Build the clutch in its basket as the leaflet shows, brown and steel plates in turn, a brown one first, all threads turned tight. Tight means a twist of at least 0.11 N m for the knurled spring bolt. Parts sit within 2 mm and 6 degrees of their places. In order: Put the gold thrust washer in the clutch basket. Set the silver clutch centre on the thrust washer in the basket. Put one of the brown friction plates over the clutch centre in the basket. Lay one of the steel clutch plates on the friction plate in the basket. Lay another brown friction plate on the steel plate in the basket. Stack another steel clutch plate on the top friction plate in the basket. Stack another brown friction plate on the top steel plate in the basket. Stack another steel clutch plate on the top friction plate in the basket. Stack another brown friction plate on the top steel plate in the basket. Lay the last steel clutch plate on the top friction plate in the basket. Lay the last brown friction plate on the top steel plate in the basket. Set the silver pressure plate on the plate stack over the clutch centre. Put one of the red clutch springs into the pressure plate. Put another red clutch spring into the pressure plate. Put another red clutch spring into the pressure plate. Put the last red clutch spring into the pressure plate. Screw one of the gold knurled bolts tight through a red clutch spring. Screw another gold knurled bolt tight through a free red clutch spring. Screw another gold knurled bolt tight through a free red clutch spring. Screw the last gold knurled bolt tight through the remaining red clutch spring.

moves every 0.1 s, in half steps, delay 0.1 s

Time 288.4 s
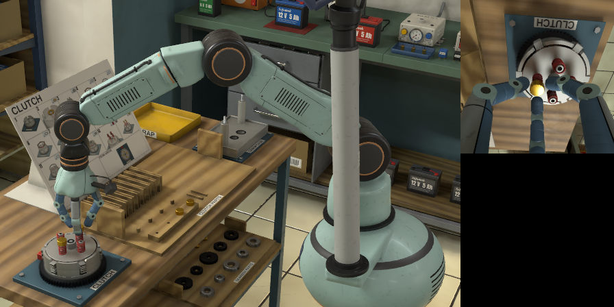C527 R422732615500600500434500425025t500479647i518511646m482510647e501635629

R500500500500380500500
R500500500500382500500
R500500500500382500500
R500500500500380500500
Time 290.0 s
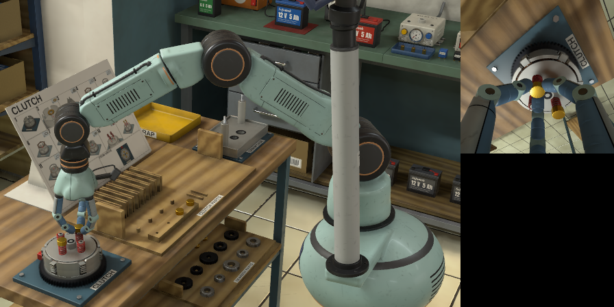C527 R422734615500600500470500405015t500484646i514508646m487509646e500636629

R500500500500620500500
R500500500500618500500
R500500500500622500500
R500500500500618500500
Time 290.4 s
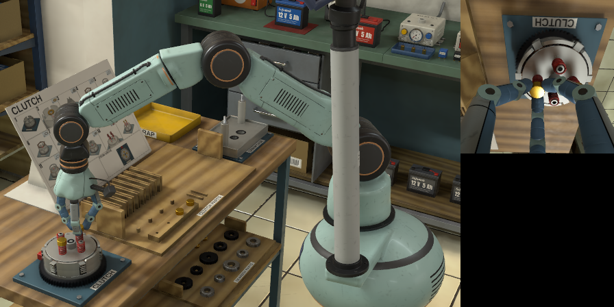C527 R422734615501600500407501464015t500484646i514508646m487508646e500636629

R500500500500618500500
R500500500500620500500
R500500498500618502500
R500500498500620502500
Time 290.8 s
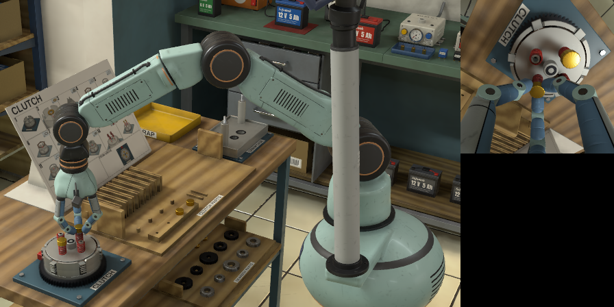C527 R422734615501600500414501551015t500484646i514508646m487508646e500636629

R500500500500618500500
R500500500500618500500
R500500500500620500500
R500500500500620500500
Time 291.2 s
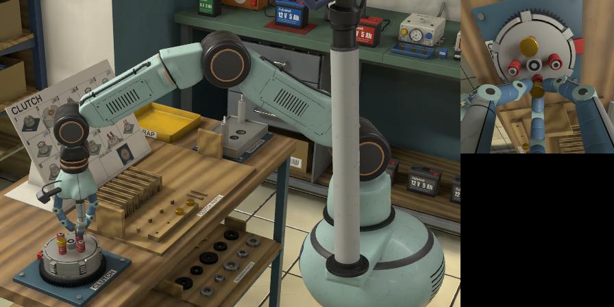C527 R422734615500600500486500599015t500485646i514508646m487508646e500636629

R500500500500618500500
R500500500500618500500i484493491m514488491
R500500500500618500500
R500500500500612500500t500509496i488495494m510491494
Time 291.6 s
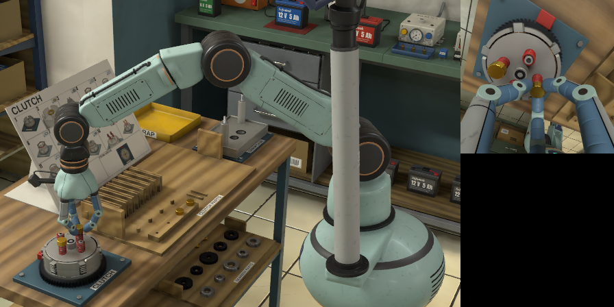C527 R422734615500600500568500573015t500485646i514508646m487508646e500636629

R500500498500570500500t500503499i496498498m504497498
R500500498500530500500t500499500i501500500m499501500
Rt500497500i503501500m497502500
Rt500497500i502501500
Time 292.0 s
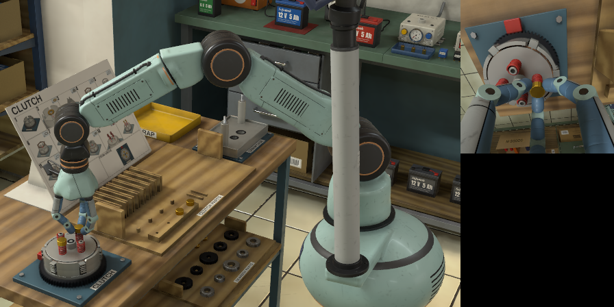C527 R422734615500600499593500537018t500483647i515509646m486510646e500636629

hold
hold
R500494502500450500500
R500490502500400500500
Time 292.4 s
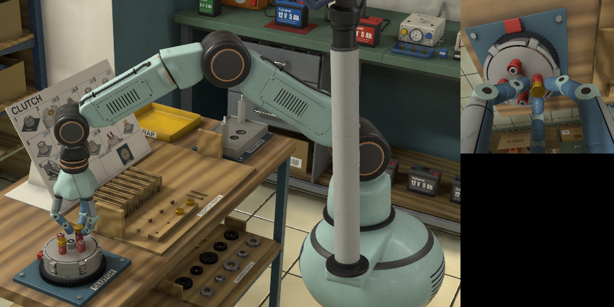C527 R422734615500600500591500542023t500481647i517509646m484510646e501636629

R500492500500382500500t500499500m499500500
R500498500500380500500i501501500
R500500500500380500500t500499500m499500500
R500500500500382500500m499500500
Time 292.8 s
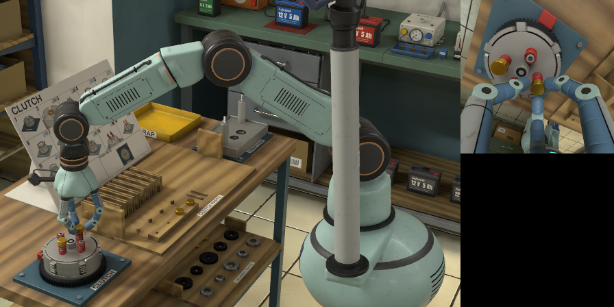C527 R422732615500600500526500597024t500480647i517510646m483510646e501635629

R500500500500380500500
R500500500500380500500
R500500500500382500500
R500500500500380500500
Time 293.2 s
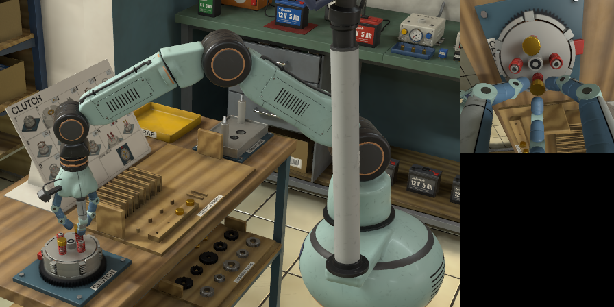C527 R422732615500600500441500581025t500479647i518510646m482510646e501635629

R500500500500380500500
R500500500500380500500
R500500500500382500500
R500500500500382500500
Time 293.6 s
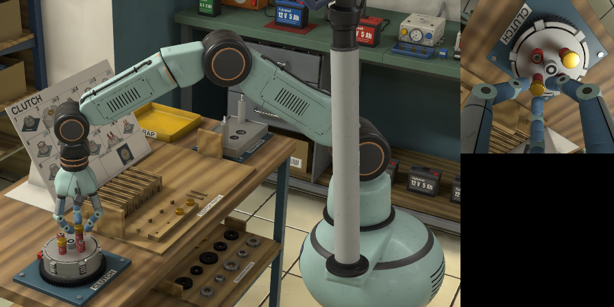C527 R422732615500600500400500504025t500479647i518510646m482510646e501635629

R500500500500382500500
R500500500500382500500
R500500500500380500500
R500500500500380500500
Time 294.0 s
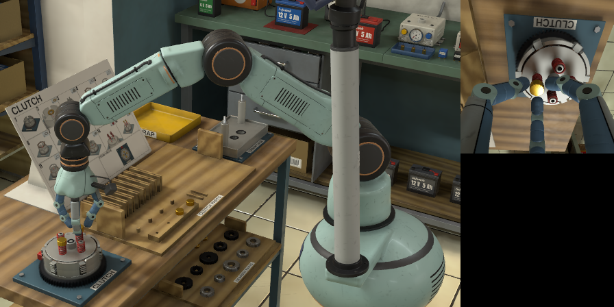C527 R422732615500600499433500425025t500479647i518510646m482510646e501635629

R500500500500380500500
R500500500500380500500
R500500500502382500500
R500500500502382500500
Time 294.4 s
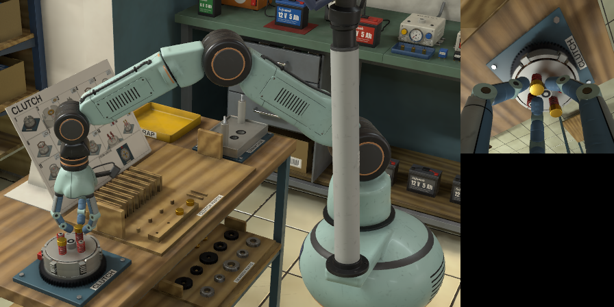C527 R422732615500600499517499401025t500479647i518510646m482510646e501635629

R500500500500380500500
R500500500500382500500
R500504500500382500500
R500508500500388500500t500505500i497498500m504498500
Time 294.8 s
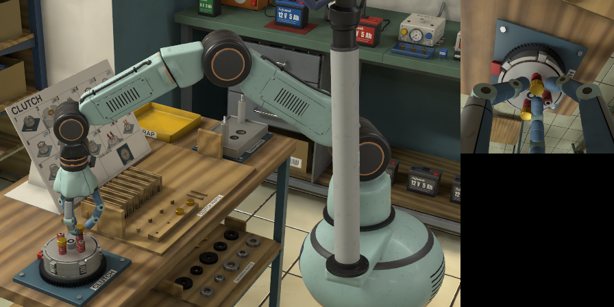C527 R422732615501600500588499452025t500479647i518510646m482510646e501636629

R500506500500428500500
R500502500500480500500t500505500i497498500m504498500
R500500500500544500500t500500499i496498500m504498500
R500502500500594500500t500502499i500500501m500499500
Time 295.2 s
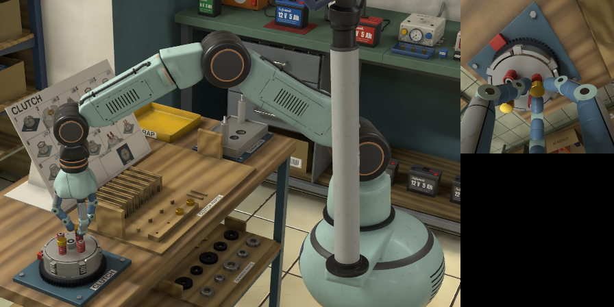C527 R422733615501600500599499486019t500483647i516509646m485509647e500636629

R500502500500614500500t500507497i494497497m505496497
R500502500500620500500t500512495i488494493m511492493
R500502500500622500500t500514493i483491490m515490490
R502500500500620500500
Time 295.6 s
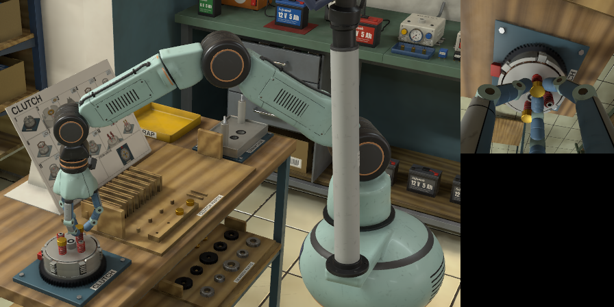C527 R422734615500600500555500417016t500484646i514508646m487508646e500636629

R502500500500618500500t500513494i485492491
R500500500500618500500
R500500498500620500500
R500500498500620500500
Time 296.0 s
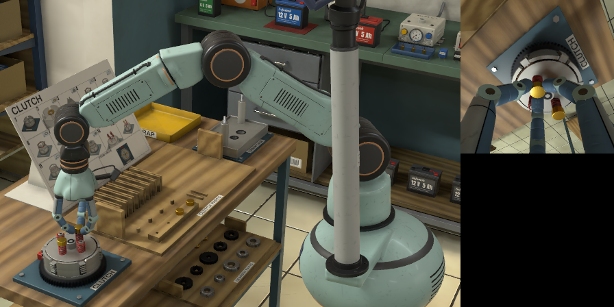C527 R422734615500600500470500405015t500485646i514508646m487508646e500636629

R500500498500618500500
R500500498498620500500
R500500500498620500500
R500500500500620500500
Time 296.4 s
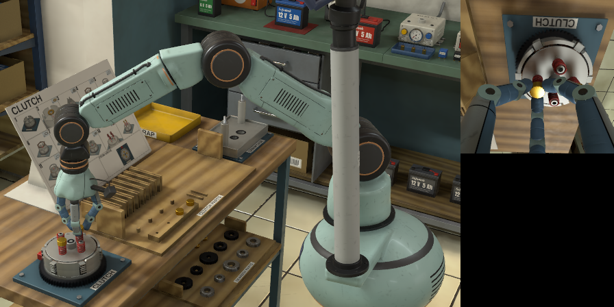C527 R422734615500600500406500465015t500484646i514508646m487508646e500636629

R500500498500618500500
R500500498500620500500
R500500500500620500500
R500500500500620500500
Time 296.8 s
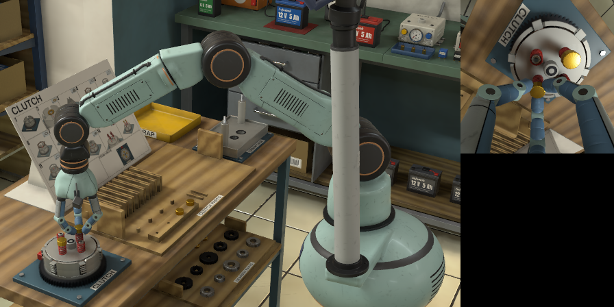C527 R422734615501600500414501550015t500485646i514508646m487508646e500636629

R500500500500620500500
R500500500500620500500
R500500500500618500500
R500500500500618500500i486490491
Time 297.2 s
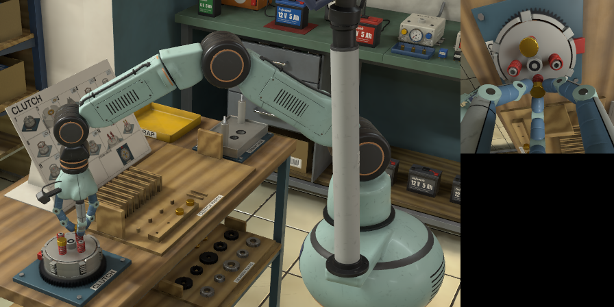C527 R422734615501600499485501599015t500485646i514508646m487508646e500636629

R500500500500620500500
R500500500502612500500t500509496i489493494m511492494
R500500500502572500500t500503498i496498498m504497498
R500498500500520500500t500499500i501501500m499500500
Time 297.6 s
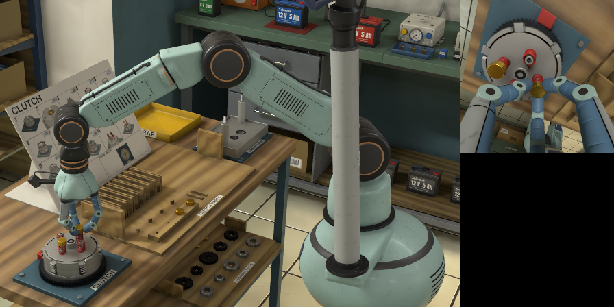C527 R422734615501600500563500578016t500484646i514508646m487508646e500636629

R500494500500456500500t500497500i502502500m497502500
R500492500500406500500i502502500
R500492500500384500500
R500496500500382500500t500498500
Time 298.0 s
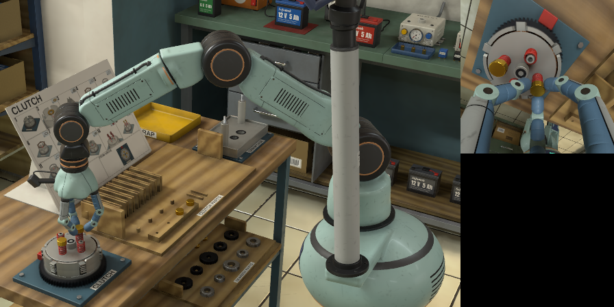C527 R422733615501600500526500597022t500481646i517510646m484510646e501635629

R500500500500380500500m499500500
R500500500500380500500i501500500m498500500
R500500500500382500500t500499500
R500500500500380500500m499500500
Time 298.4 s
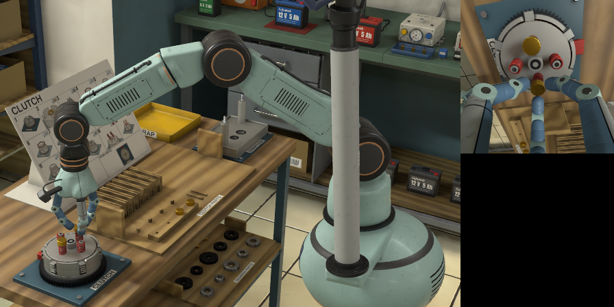C527 R422732615500600500441500580024t500480646i518510646m483510646e501635629

R500500500498382500500m499500500
R500500500498380500500m499500500
R500500500500382500500m500500501
R500500500500382500500
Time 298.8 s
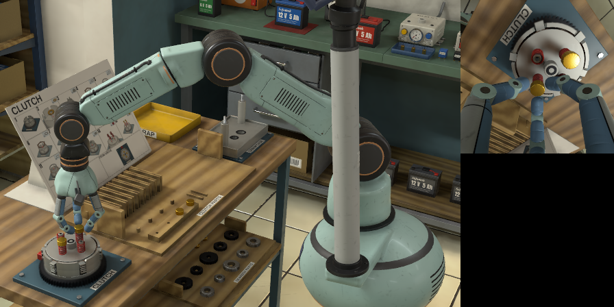C527 R422733615500600499400500505025t500479646i518510646m482510646e501635629

R500500500500380500500
R500500500500382500500
R500500500500378500500
R498500500500382500500
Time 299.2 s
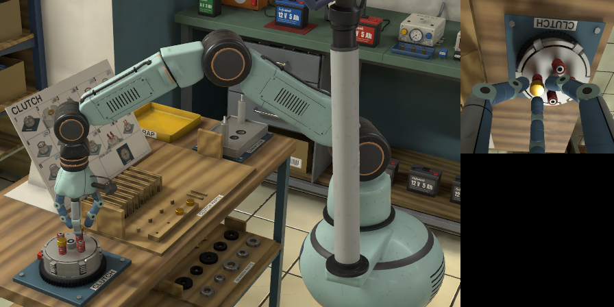C527 R422732615501600499434500425025t500479646i518510646m482510647e501635629

R498500500500382502500
R500500500500382502500
R502500500500380500500
R500500500502382500500
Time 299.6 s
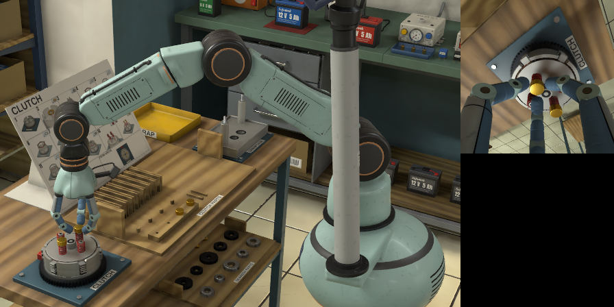C527 R422732615500600499518499402025t500479646i518510646m482510647e501635629

R500500500500382500500
R500500500500380500500
R500504500500380500500
R500508500500388502500t500504500i497498500m505497500
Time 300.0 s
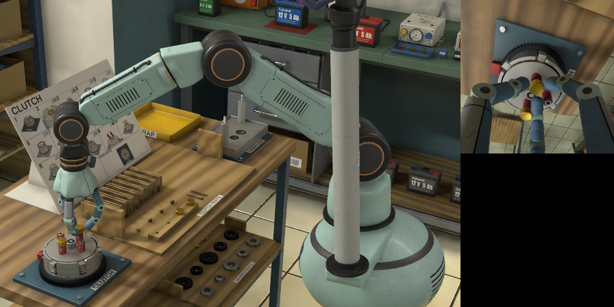C527 R422733615501600500588499452025t500479646i518510646m482510647e500636629

R500506500500428502500
R500502500500472500500t500504500i496498500m505497499
R500500500t500504500i496498500
Rt500502499i498499499m504498498
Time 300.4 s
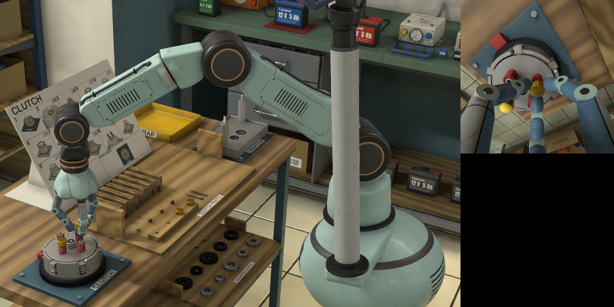C527 R422734615500600500600500494018t500483647i516509647m486508647e500636629

Rt500506497i492495496m510495495
Rt500509495i489493493m513493493
R500500500500508500500t500510495i487492493m515492492
R500500500500550500500t500515492i481489488m521488487
R500500500500594500500t500515492i480489487m521488486
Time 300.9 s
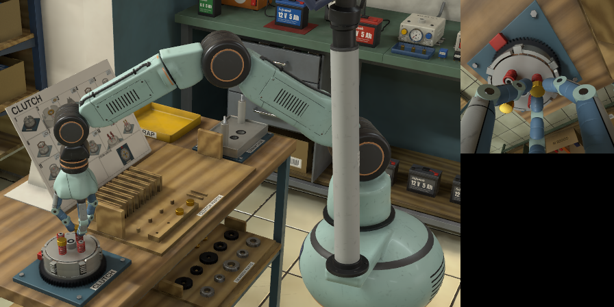C527 R422734615500600500599500487015t500484646i515508646m487508646e500636629

R500500502500616500500t500516491i478489486m522487485
R500500502500620500500t500519490i475488484m524486483
R502500500500620500500t500521488i473486481m527484480
R502500500500620500500i472485480m528483479
